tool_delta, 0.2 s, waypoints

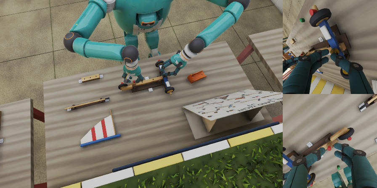R -48 805 427, 0 100 0, -95 0 31, 22, tips 0 -20 145, 12 19 147, -12 19 146. L 132 826 482, -55 82 -17, 82 49 -31, 3, tips 0 10 145, 12 -10 147, -12 -10 147. Base. Camera 1715, 0 92 39, 100 0 0

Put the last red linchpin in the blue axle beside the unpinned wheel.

R501499505500500500500t500500500i500500500m500500500 L506503508500502499513t500513505i500500500m500500500
